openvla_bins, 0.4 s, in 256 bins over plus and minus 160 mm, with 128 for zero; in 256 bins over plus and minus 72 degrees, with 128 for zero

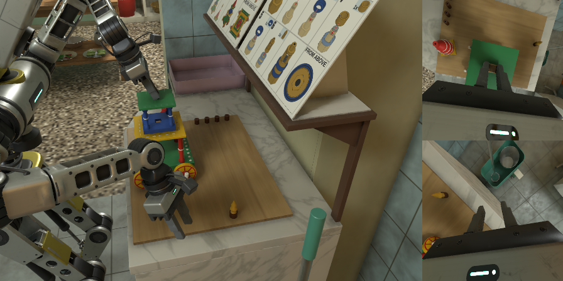R -64 199 811, 33 83 45, -32 55 -77, 36. L -165 -138 1024, 41 68 60, 22 57 -79, 18. Base. Camera 775, -1 -82 -58

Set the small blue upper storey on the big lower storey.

128 128 128 128 128 128 83 128 130 130 128 128 128 18 128 128 128
